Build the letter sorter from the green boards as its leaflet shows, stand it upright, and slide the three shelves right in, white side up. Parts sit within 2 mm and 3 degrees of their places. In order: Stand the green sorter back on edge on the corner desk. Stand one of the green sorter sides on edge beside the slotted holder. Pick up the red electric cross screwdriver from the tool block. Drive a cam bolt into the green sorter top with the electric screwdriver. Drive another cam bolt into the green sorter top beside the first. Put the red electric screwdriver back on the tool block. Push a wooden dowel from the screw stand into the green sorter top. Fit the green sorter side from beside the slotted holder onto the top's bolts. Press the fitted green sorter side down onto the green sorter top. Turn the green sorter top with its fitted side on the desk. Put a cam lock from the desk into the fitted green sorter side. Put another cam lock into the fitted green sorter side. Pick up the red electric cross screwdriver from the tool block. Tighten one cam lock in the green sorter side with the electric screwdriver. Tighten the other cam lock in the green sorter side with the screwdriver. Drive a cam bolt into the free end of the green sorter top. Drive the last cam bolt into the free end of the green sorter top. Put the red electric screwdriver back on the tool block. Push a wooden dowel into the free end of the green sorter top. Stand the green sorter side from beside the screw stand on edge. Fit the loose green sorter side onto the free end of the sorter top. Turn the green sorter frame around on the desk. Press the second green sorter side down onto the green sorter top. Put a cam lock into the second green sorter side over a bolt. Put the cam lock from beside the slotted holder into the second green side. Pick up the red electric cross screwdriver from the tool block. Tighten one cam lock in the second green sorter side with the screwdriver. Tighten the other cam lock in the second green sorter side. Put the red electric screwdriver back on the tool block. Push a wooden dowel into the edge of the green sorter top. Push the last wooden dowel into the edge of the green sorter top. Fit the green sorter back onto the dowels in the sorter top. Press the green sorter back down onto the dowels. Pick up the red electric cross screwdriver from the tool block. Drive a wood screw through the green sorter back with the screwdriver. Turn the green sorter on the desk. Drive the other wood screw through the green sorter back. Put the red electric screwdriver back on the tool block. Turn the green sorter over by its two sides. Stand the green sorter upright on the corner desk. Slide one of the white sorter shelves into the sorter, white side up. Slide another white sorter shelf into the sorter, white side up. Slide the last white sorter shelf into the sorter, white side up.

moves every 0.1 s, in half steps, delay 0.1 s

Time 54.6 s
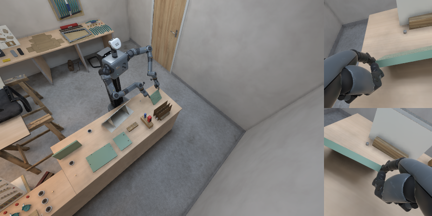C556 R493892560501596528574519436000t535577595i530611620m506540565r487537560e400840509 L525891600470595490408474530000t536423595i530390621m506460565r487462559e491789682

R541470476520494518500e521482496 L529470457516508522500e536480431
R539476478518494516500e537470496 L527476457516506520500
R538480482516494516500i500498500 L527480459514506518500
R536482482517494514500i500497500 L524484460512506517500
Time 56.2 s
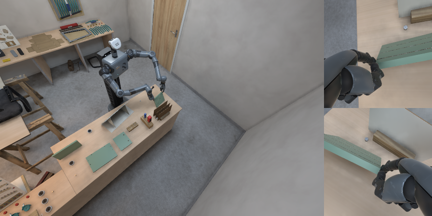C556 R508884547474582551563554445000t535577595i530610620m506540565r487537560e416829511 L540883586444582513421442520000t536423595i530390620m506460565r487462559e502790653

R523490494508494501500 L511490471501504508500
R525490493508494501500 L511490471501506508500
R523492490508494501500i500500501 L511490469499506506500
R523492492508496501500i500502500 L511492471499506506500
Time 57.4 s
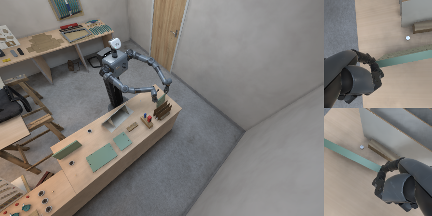C556 R519879537467575558558564450000t535577595i530611620m506540565r487537560e429818520 L552878576435574519427433515000t536423595i529391621m506460565r487462559e500798627

R503498510
Ri500501499 L491498489i500504501
R503498512504494496500
R505500511 L493498487
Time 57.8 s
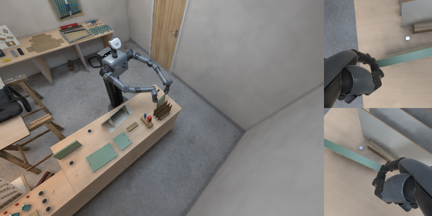C556 R520879537467574558557565450000t535577595i530613620m506540565r487537560e430817521 L553878576435574520428432515000t536423595i529390621m506460565r487462559e499798625

R507500507i500499500 L498500486i499505501
R510500505 L500500484
Ri500499501 L498500486
R505498509
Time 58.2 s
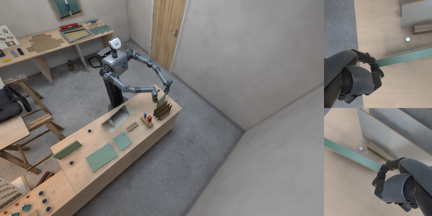C556 R521879536467574558558565450000t535577595i530612619m506540565r487537560e431817522 L553878575435574520428432515000t536423595i530390620m506460565r487462559e498799622

Ri500499501 Li499506502
hold
Ri500499500
L495498491
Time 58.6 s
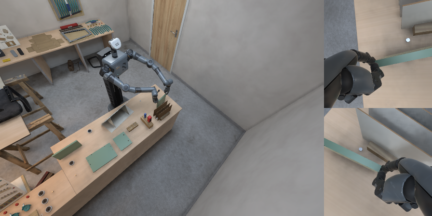C556 R521879536467574558558565450000t535577595i530610621m506540565r487537560e431816522 L554878575435574520428432515000t536423595i530390620m506460565r487462559e498800622

L496498496
L498498498i499506502
R503498510 L500498502
L505498507
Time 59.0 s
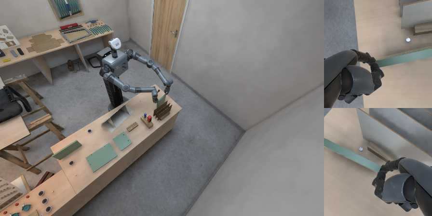C556 R521879536467574558558565451000t535577595i530610620m506540565r487537560e432816522 L554878575435573520428432516000t536423595i529392621m506460565r487462559e498800621

L509494509
L509478509
L507458507i500502501
L507442509i500500501e513460526
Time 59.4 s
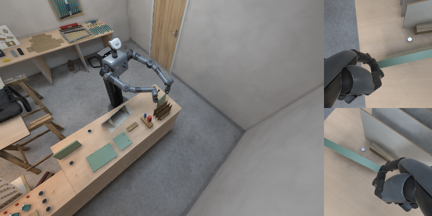C556 R522879537466574559559565452000t535577595i530610620m506540565r487537560e432816523 L556876577435573520429432517000t536423595i529395622m506460565r487462559e498800621

L507436511i501495499
L507446509i501495498
L506462505
L502482502i500498499
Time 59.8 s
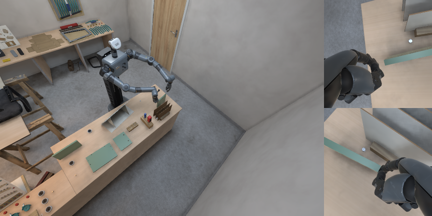C556 R522879537466574559559565453000t535577595i530610620m506540565r487537560e432816523 L558864579435573520429432517000t536423595i529392622m506460565r487462559e500792626

hold
hold
hold
hold
L499504506500498498500
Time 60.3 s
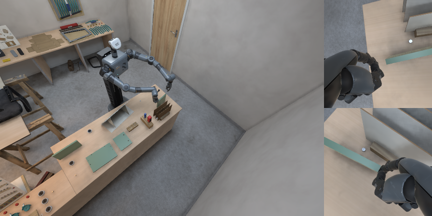C556 R522879537466574559560565453000t535577595i530610620m506540565r487537560e432816523 L558862579435573520429432517000t536423595i530390621m506460565r487462559e501791627

L502512514
L504522523498496498500
L505528533496494496500e507514551
L507532543495492491500e506520571
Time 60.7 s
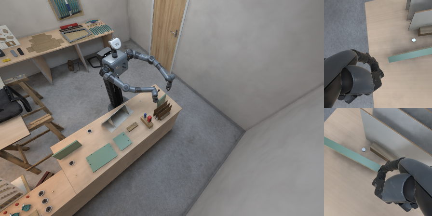C556 R522879537466574559560565453000t535577595i530610620m506540565r487537560e432816523 L558865582436574518427433516000t536423595i530390621m506460565r487462559e501791631

L512534556493490489500e501520583
L515532566492488485500e496520594
L520526579490486479500e488518609
L522512591489484473500e479512620
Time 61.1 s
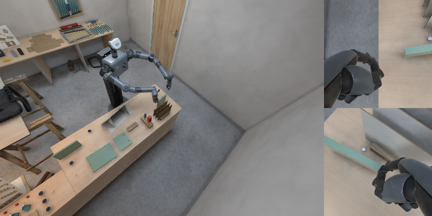C556 R522879537466574559560565453000t535577595i530610620m506540565r487537560e432816523 L562873597445583507418444513000t536423595i530390621m506460565r487462559e501797654

L524494595487486468500e467504623
L524474597488488462500e457492622
L516452590490492459500e452480611
L506434575492496459500e445466601
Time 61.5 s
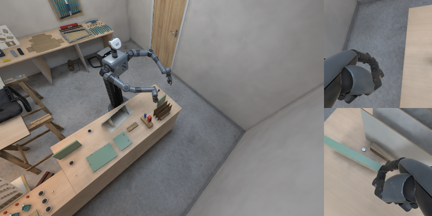C556 R522879537466574559559565453000t535577595i530610620m506540565r487537560e432816523 L568869618470595496405470508000t536423595i530390621m506460565r487462559e492795681

Re500498498 L496424558494502459500e442456586
L484420538498510462500e444450568
L472420517500514466500e448442553
L462432500501516472500e454446539
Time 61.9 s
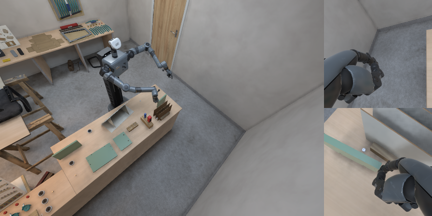C556 R522879537466574559560565453000t535577595i530610620m506540565r487537560e432816523 L566853627496600495401497513000t536423595i530390621m506460565r487462559e482787694

L459444488502518478500e463450524
L462460482502518484500
L468472480501516490500
L475482485501512494500
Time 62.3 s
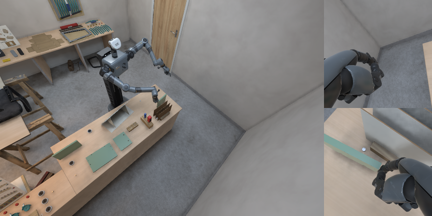C556 R521879537466574559560565453000t535577595i530610620m506540565r487537560e432816523 L558841623512599496405513527000t536423595i530390621m506460565r487462559e472773700

L487494493
hold
L500500500
hold
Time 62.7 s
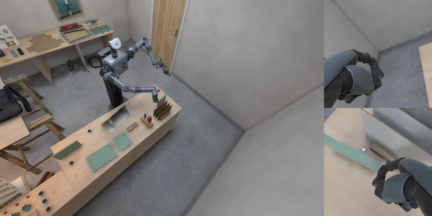C556 R522879537466574559560565453000t535577595i530610620m506540565r487537560e432816522 L556841622513599495405514530000t536423595i530390621m506460565r487462559e472772701

hold
R496500498 L495498493502502500500
R494500495 L489498487502504500500
R495500493 L484498478500508500500
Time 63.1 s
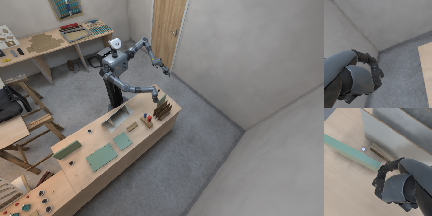C556 R521879537466574559560565453000t535577595i530610620m506540565r487537560e431816522 L555840621513599496406514531000t536423595i530390621m506460565r487462559e472772700

R495498491 L479498470500510500500
R490500485498502502500 L474496463500512500500
R486500480 L468494456500516500500
R486488482498502502500 L465494450500518500500
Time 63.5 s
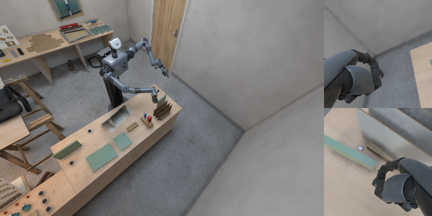C556 R520879534466574558559565452000t535577595i530610620m506540565r487537560e430817520 L550840614513599495409514538000t536423595i530390621m506460565r487462559e473774700

R490472483 L461494448500518500500
R491448487500502500500 L462494446500518500500
R490428485498502500500 L462496446500518500500
R486430462495500493500 L462494446500518500500
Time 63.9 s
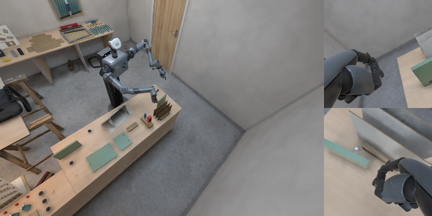C556 R517868530467575558558564450000t535577595i530610620m506540565r487537560e426816512 L541839601512599493416514552000t536423595i530390621m506460565r487462559e476779699

R479444435492500485500 L461494448500518500500
R467458410488502479500e433500428 L462494446500518500500
R459466395483500474500e417502427 L462496444500518500500
R449464396479498472500e409506434 L462494446500518500500
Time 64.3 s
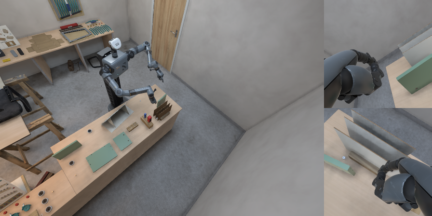C556 R511858512480585550567549444000t535577595i530610620m506540565r487537560e412816498 L533838589511599492424514563000t536423595i530390621m506460565r487462559e481786695

R442460405477498473500e400502441 L461494448500518500500
R430452418471496473500e391494444 L461496448500518500500
R421446431467492474500 L463494450498518500500
R411440448464488478500 L465494454498516500500
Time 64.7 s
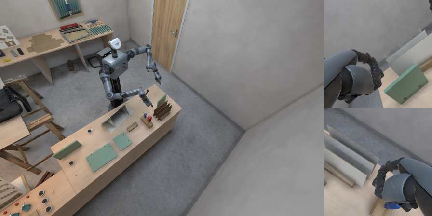C556 R499850494497595532575524438000t535577595i530610620m506540565r487537560e395816488 L526837578510599491432514572000t536423595i530390621m506460565r487462559e485791691

R405438466462484480500 L468496456500514500500
R406442492462480484500 L474496465500512500500
R416450513463478488500 L479496472500510500500
R437464521473482493500 L486498482500508500500
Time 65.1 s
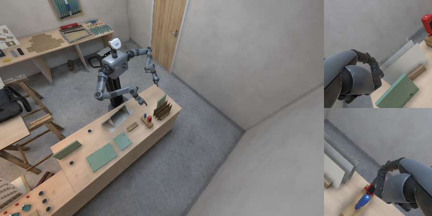C556 R477836488510599501585492448000t535577595i530610620m506540565r487537560e363808481 L519836569509599490441514579000t536423595i530390621m506460565r487462559e489797684

R460478520482486496500 L493498487
R483490510
L500502498
R500502498500500502500
